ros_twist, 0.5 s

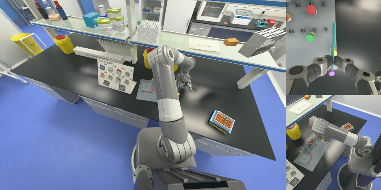R 592 -242 144, -4 -10 -99, -30 -95 11, 0, tips 0 -12 175, 30 101 174, 0 7 178, -30 108 170. Base. Camera 11 154 892, 55 -2 -83, -4 -100 0

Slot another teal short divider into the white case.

twist: {linear: {x: -0.174, y: -0.158, z: 0.000}, angular: {x: 0.01, y: 0.05, z: -0.25}}
gripper: {position: 0.000}
thumb: {thumb_x: 0.000, thumb_y: 0.000, thumb_z: 0.000}
index: {index_x: 0.000, index_y: -0.007, index_z: 0.004}
middle: {middle_x: 0.000, middle_y: 0.000, middle_z: 0.000}
ring: {ring_x: 0.000, ring_y: -0.018, ring_z: 0.008}
cmd_vel: {linear: {x: 0.000, y: 0.000}, angular: {z: 0.000}}
